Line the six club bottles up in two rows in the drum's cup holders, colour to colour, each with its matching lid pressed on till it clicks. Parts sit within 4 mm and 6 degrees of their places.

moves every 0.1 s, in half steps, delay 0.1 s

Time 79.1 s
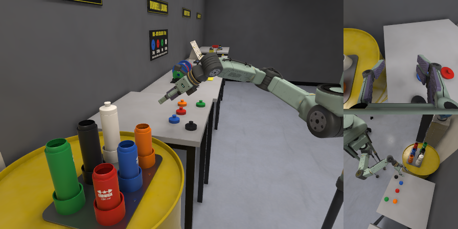C523 R493573472430563534544500590078e611559496

R547534597500520500500e561520509
R545538597500520500500
R546542596500520500500
R543544596501520499500
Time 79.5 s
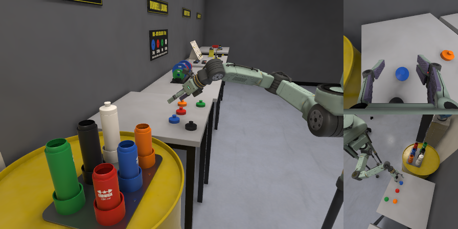C523 R505581496437563544558500582078e625564498

R542544592501518499500
R539544586500518500500
R532538570500514500500
R520528548500508500500
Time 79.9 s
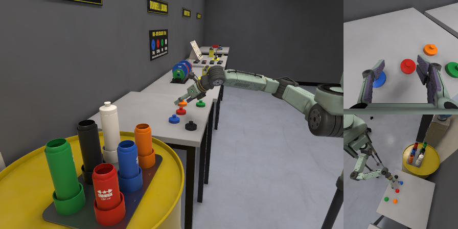C523 R513591515443563552568500573078e634571499

R510514524
hold
hold
hold
hold
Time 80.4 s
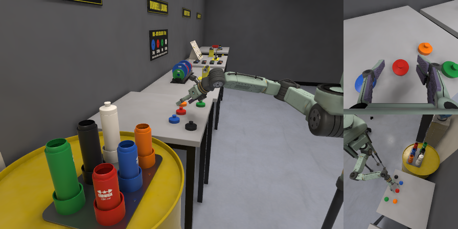C523 R515593520444563554569500572078e637573499

R494516506
R490532510
R489542511
R492544509e496518499
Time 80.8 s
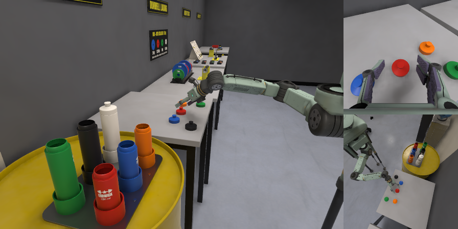C523 R514598521444563554569500572078e636575499

R493536504e503514500
R499524501501500501462
R500514500
R500506500500500500500
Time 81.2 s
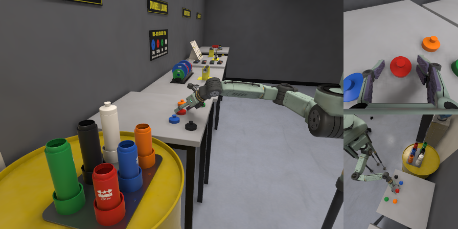C523 R513604522444563554570500572077e636579498

hold
hold
hold
hold
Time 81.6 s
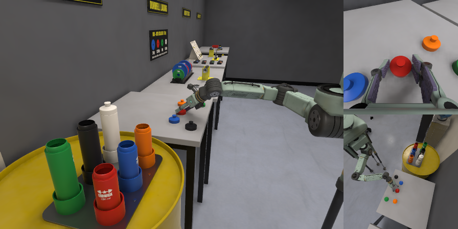C523 R513605522444563554569500572055e636579498

hold
hold
R497480489
R493456473500498500500
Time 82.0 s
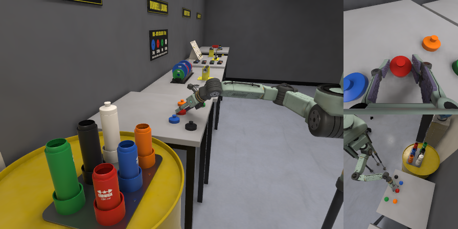C523 R513605522444563554570500572054e636579498

R487434453500490500500
R484422439500484500500
R481420428500482500500
R477422418500480500500
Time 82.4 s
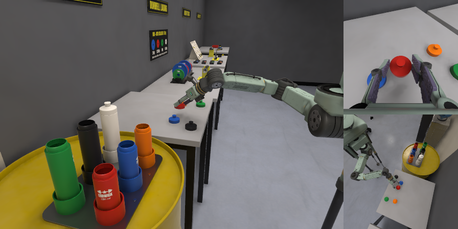C523 R510590511440563549564500577054e634572499

R472432414500480500500
R472440408500480500500
R472450405500482500500e462462496
R469456400500480500500
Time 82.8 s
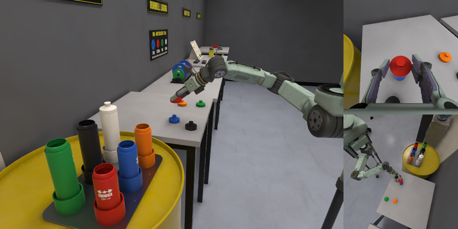C523 R505577493434563541552500585054e627564499

R468464396500480500500
R468472396500480500500
R465478393500480500500
R467482394500480500500e443478486
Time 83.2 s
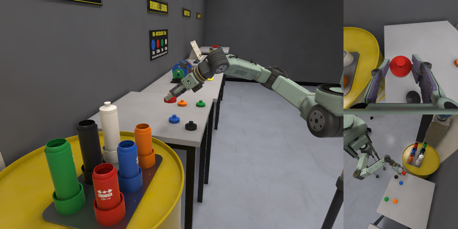C523 R498569470429563531539499592054e617558497

R468484396499480501500e442478482
R468484393499480501500e438478478
R467484391500480500500
R467484391500480500500
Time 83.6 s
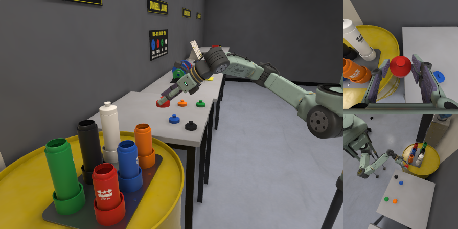C523 R491566448425563520526500597054e604553493

R467482391500480500500
R468484396499480501500
R468484396499480501500e437480461
R468484396500480500500
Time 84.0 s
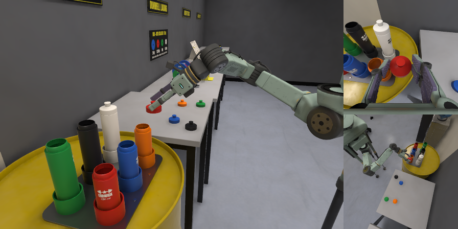C523 R484562424423563509511500599054e589549486

R468484393500480500500
R467486389499480501500
R468492393499480501500
R468496396500480500500e444490445
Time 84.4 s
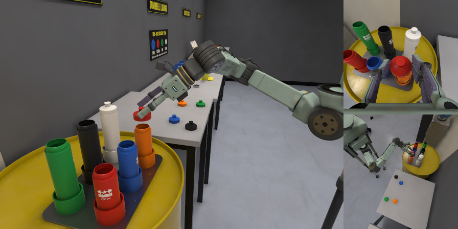C523 R477559401423563498497500600054e575546476

R467500391500480500500e444490440
R467502391499482501500
R467508394499482501500
R467514394499480501500
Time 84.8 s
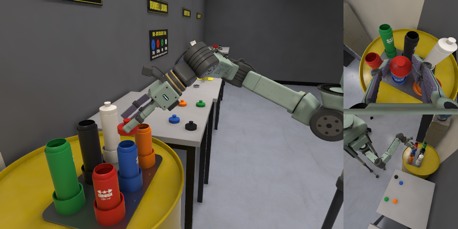C523 R471559381424563489485500599054e563544463

R468520398501480501500
R470524403500482500500e460512438
R475522425499488501500e471510452
R483518449499492501500e481508468
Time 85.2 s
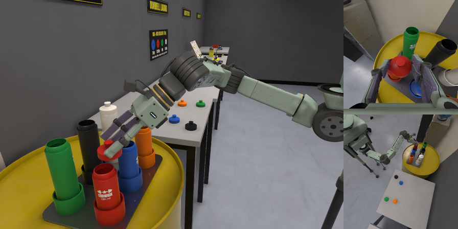C523 R464563359426564478472500596054e553547449

R493510476e490504482
R497502494e497502494
hold
hold
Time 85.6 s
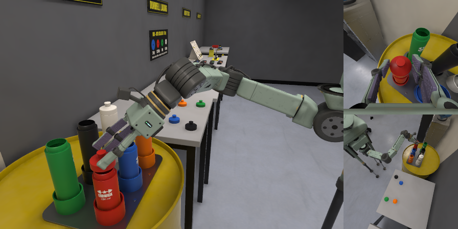C523 R462565352426563475468500595054e550548444

R500506500
R500514500
R500522500
R500528500
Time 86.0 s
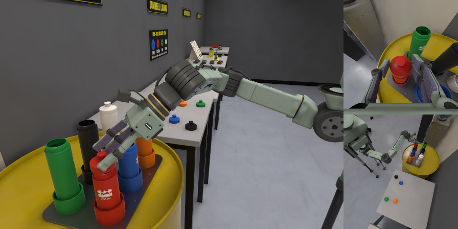C523 R462567352427563475468500595054e550548444

R500532500
R497534500
R497530500
R497540500
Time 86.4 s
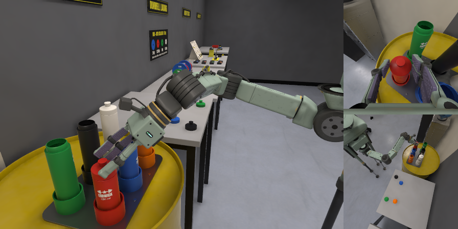C523 R462571352425562475468500595054e550551445

R494542500
R494540500
hold
hold
R496522501
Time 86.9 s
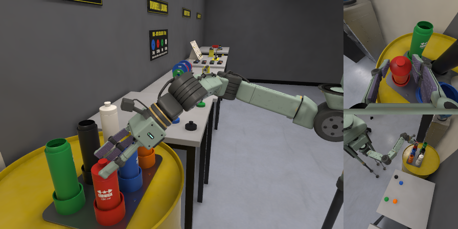C523 R462572352424560474468500595054e550553446

R497506500504500493510
R499502501
hold
hold
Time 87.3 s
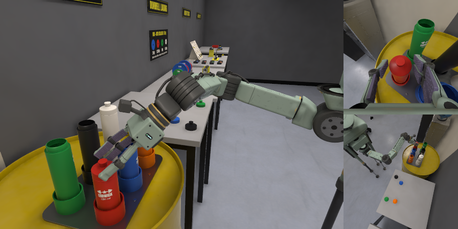C523 R462572352426563475468500595065e550552445

R501494501500500500514
R510480510500502500500
R523462522500504500500
R539450546501510499500e527462532
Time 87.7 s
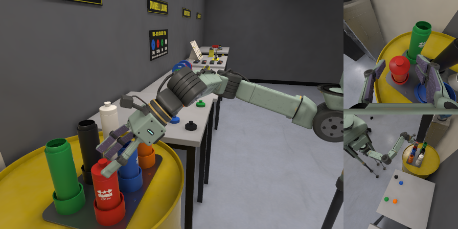C523 R463570353426563476469500595074e550551446

R547450569500516497500e539458546
R550462592500520500500
R549480601500520500500
R542498606501520499500
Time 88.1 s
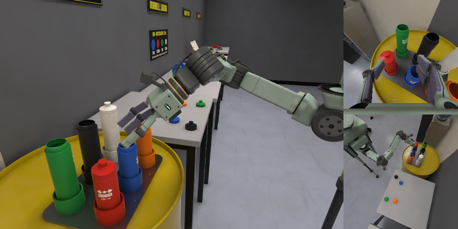C523 R473560369424563485480500598078e558544456

R540508607500520497500e557500567
R539516609500520497500e560502565
R538522610501522499500
R536524609501522499500
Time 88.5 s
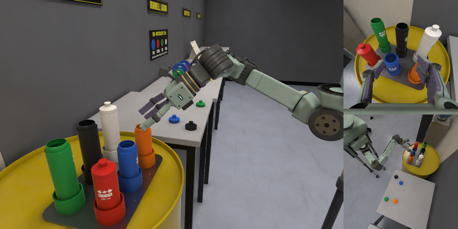C523 R481561389423563494493500600078e570544470

R535524610500520500500
R535524610499520499500
R536526609500522497500e570518549
R535528607501522499500e571514542
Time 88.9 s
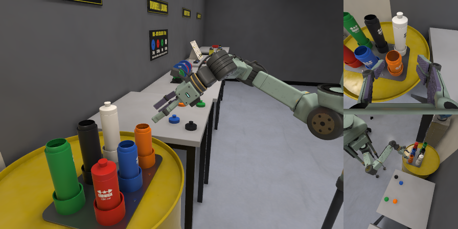C523 R489567415423563507510501600078e584549483

R533528609501520499500e574518539
R529530607501520499500e570524535
R529532610500522497500e570526532
R528534609499522499500e570524526
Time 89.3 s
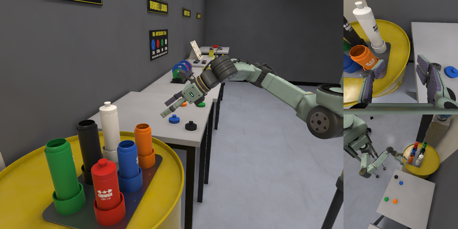C523 R496573438425564519524500597078e599553491

R525534606500520500500e564528521
R522536606501520499500e557530517
R521538607501520499500e558530515
R519540606500520500500e554528511
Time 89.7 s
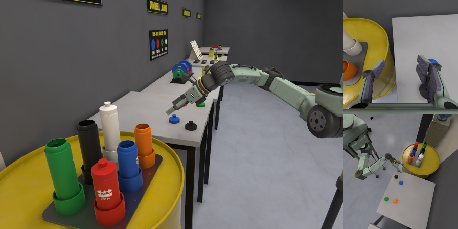C523 R501580461430564530539500592078e613559497

R519542606500522500500e548526508
R516542603500522500500
R514540597500518500500
R511534578501512499500
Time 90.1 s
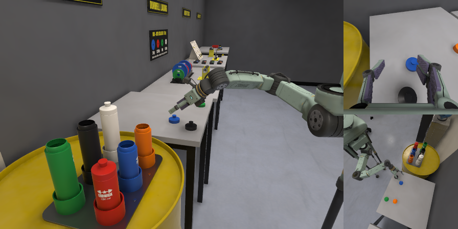C523 R505589483435565540552500585078e624565499

R508524555500508500500
R504512527
R501504507500502500500
R500500500
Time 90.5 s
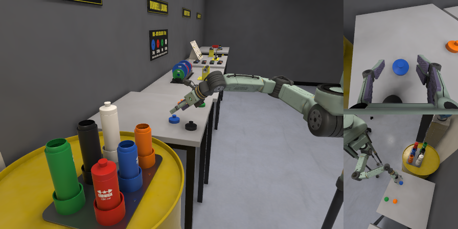C523 R506593494437564543556500583078e628569499

hold
R499502501
R494514503
R489530506
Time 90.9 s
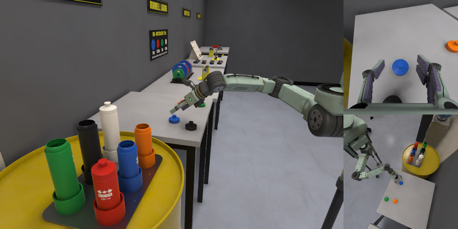C523 R506594494437565543556500583078e628569499

R486542509
R487544507
R493534504
R499522501500500500462
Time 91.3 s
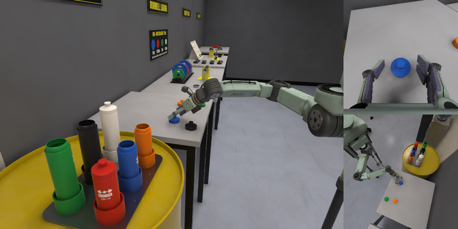C523 R503602495437565543556500583078e627574499

R500512500
R500506500
hold
hold
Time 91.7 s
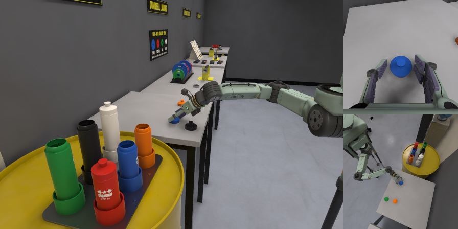C523 R503605495437565543556500583063e627575499

hold
hold
hold
hold
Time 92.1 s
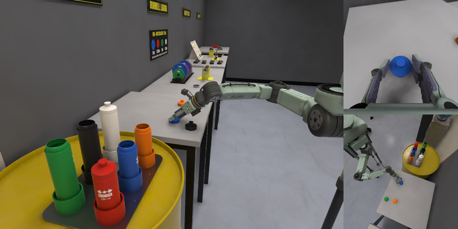C523 R503605495437565543556500583054e627575499

R496486482
R488470460500496500500
R481452434500490500500
R477440418500484500500
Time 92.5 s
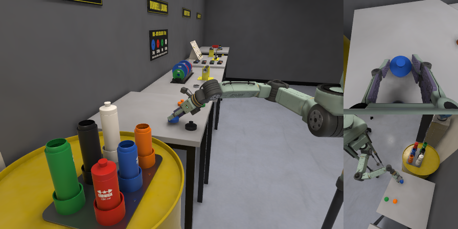C523 R502601490436565542555500584054e625574499

R474436410500480500500
R472434408500478500500
R474438410500480500500e456456490
R472438408500480500500
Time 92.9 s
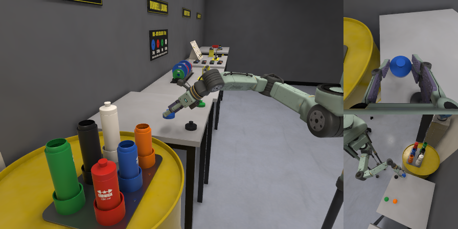C523 R496587471431565532543500591054e616566498

R471440404500478500500
R471442404500478500500
R471444404500480500500
R471446401499480501500
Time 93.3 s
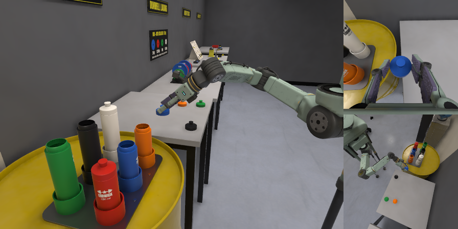C523 R491576454428565523530500595054e604558494

R469450400499478501500
R469456400500478500500e440468467
R468460396500478500500e439468462
R468466393500480503500e437472458
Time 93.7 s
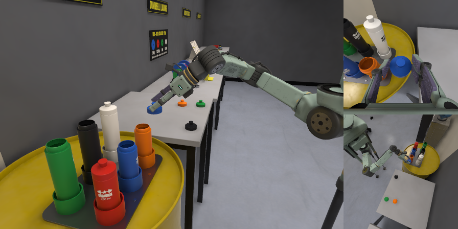C523 R484564429425565510513500599054e591551488

R468478396500480503500e439482457
R468488393500480500500e439486454
R468500393500480500500
R468508393500480500500
